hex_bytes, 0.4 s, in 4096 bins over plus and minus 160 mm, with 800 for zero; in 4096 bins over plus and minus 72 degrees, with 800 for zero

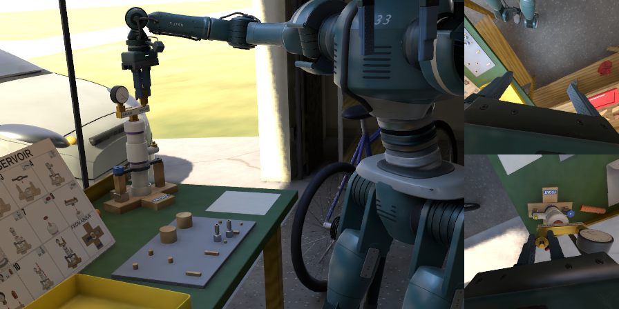R -269 267 1685, 0 100 0, -48 0 -88, 24. L 235 98 890, 0 100 0, 48 0 -88, 110. Base. Camera 579, -2 26 96, 100 6 0

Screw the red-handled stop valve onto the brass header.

8008057E78047FB847FFF800800800800800800000800800800
